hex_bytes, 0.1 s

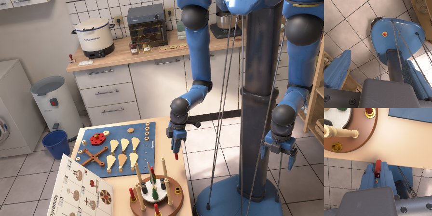R -58 852 888, -20 98 -7, -34 0 94, 12. L 339 833 746, 0 100 0, -76 0 65, 94. Base. Camera 1008, -8 57 82, 99 14 0

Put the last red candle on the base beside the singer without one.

8046E98517F88087F3FFF800800800800800800000800800800
